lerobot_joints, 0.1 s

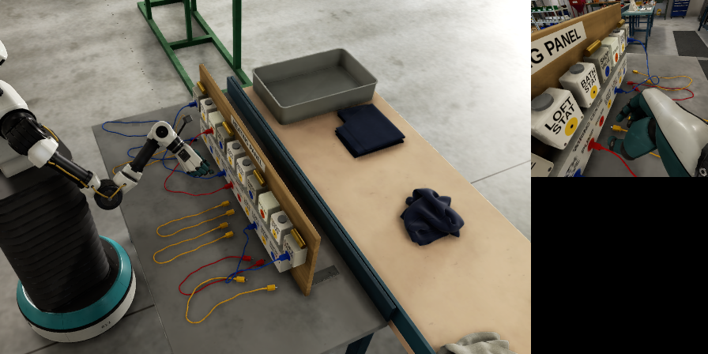R joints 26 30 101 -17 -99 107, 509 -516 201, 61 -18 -77, -29 -96 0, 15, tips 15 26 124, 15 68 125, 7 43 74, -10 40 66, -21 39 60. Torso joints 369. Base. Camera -224 -1583 1506, 48 50 -72, 75 -66 4
{"j1.pos": 26.5, "j2.pos": 29.9, "j3.pos": 101.1, "j4.pos": -16.5, "j5.pos": -99.0, "j6.pos": 107.2, "grip.pos": 16, "thumb_x.pos": 14.6, "thumb_y.pos": 25.6, "thumb_z.pos": 124.1, "index_x.pos": 15.4, "index_y.pos": 67.8, "index_z.pos": 125.2, "middle_x.pos": 6.6, "middle_y.pos": 43.4, "middle_z.pos": 74.4, "ring_x.pos": -9.7, "ring_y.pos": 40.1, "ring_z.pos": 66.0, "little_x.pos": -20.9, "little_y.pos": 39.0, "little_z.pos": 59.6, "t1.pos": 369.5, "forward.pos": 0.0, "left.pos": 0.0, "turn_left.pos": 0.0}

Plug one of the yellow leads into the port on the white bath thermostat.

{"j1.pos": 21.6, "j2.pos": 32.8, "j3.pos": 99.3, "j4.pos": -13.7, "j5.pos": -93.9, "j6.pos": 111.7, "grip.pos": 16, "thumb_x.pos": 14.2, "thumb_y.pos": 24.9, "thumb_z.pos": 124.3, "index_x.pos": 15.4, "index_y.pos": 67.4, "index_z.pos": 125.7, "middle_x.pos": 6.6, "middle_y.pos": 43.5, "middle_z.pos": 74.6, "ring_x.pos": -9.8, "ring_y.pos": 40.0, "ring_z.pos": 66.0, "little_x.pos": -20.6, "little_y.pos": 39.1, "little_z.pos": 59.7, "t1.pos": 369.4, "forward.pos": 0.0, "left.pos": -0.3, "turn_left.pos": 0.0}
